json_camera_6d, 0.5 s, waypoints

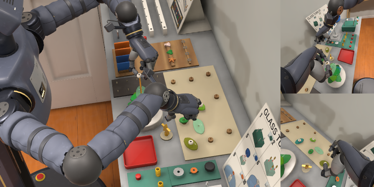R 136 71 1432, 0 58 82, 92 -33 23, 30, tips 16 16 107, 16 78 107, 6 44 74, -10 40 66, -21 39 59. L -2 -53 1482, -14 87 47, -78 -39 49, 4, tips 19 -32 106, 18 -60 108, 7 -43 67, -10 -42 60, -21 -41 54. Camera 2012, -8 -72 -69
{"right": {"position": [0.136, 0.071, 1.432], "rotation": [-0.397, -0.748, 0.531, 0.918, -0.327, 0.226], "gripper": 0.030, "thumb": [0.016, 0.016, 0.107], "index": [0.016, 0.078, 0.107], "middle": [0.006, 0.044, 0.074], "ring": [-0.010, 0.040, 0.066], "little": [-0.021, 0.039, 0.059]}, "left": {"position": [-0.002, -0.053, 1.482], "rotation": [-0.610, 0.301, -0.733, -0.780, -0.393, 0.487], "gripper": 0.004, "thumb": [0.019, -0.032, 0.106], "index": [0.018, -0.060, 0.108], "middle": [0.007, -0.043, 0.067], "ring": [-0.010, -0.042, 0.060], "little": [-0.021, -0.041, 0.054]}}

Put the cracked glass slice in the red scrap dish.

{"right": {"position": [0.042, -0.039, 1.438], "rotation": [-0.116, -0.837, 0.534, 0.992, -0.127, 0.016], "gripper": 0.030, "thumb": [0.015, 0.015, 0.107], "index": [0.016, 0.078, 0.107], "middle": [0.006, 0.044, 0.074], "ring": [-0.010, 0.040, 0.066], "little": [-0.021, 0.039, 0.059]}, "left": {"position": [-0.007, -0.119, 1.503], "rotation": [-0.610, 0.300, -0.733, -0.779, -0.394, 0.487], "gripper": 0.002, "thumb": [0.018, -0.033, 0.105], "index": [0.018, -0.057, 0.106], "middle": [0.007, -0.043, 0.068], "ring": [-0.010, -0.041, 0.060], "little": [-0.021, -0.041, 0.054]}}
